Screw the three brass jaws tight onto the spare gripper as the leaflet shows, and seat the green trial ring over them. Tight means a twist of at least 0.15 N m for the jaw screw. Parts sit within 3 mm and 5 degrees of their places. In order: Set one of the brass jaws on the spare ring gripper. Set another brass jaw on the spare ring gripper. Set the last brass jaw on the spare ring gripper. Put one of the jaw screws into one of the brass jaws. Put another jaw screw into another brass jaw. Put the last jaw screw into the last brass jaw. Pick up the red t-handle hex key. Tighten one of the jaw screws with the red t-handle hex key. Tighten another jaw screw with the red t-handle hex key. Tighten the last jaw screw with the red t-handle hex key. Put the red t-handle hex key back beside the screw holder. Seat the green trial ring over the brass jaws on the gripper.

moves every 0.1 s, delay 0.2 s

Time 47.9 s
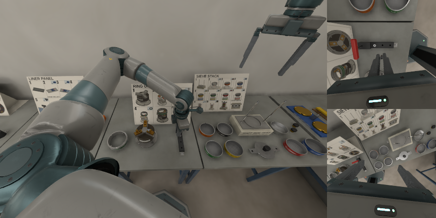C547 R602555357500600500587500451128e616501274 L516638335501600501521500402012e441547368

L433472505499488501500e421486480
L431478505499488501500e419491474
L429484505500488501500e418497468
L430493505500488501500e420506463
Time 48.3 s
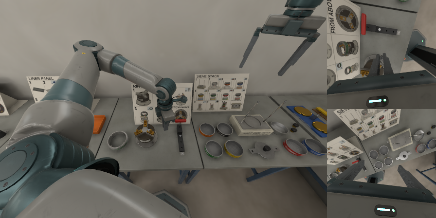C547 R602555357500600500587500451128e616501274 L498629337501600500532500405012e416542362

L433502505500489501500e425513460
L443513504500490501500e438517463
L456521503500491501500
L472524501500493501500
